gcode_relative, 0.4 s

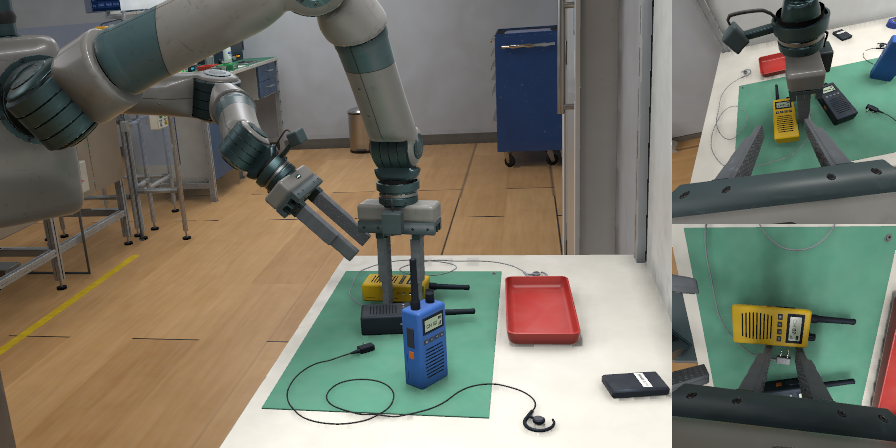R 535 -439 838, -3 -2 -100, 60 -80 -1, 40. L 513 -340 918, 48 -55 -68, -75 -66 0, 72. Camera -199 -1467 1336, 49 83 -27, 84 -53 -8

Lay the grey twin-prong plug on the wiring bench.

T1 G91 G1 X0.1 Y0.3 Z-0.7 A-0.2 B-0.2 C0.0 S39.8
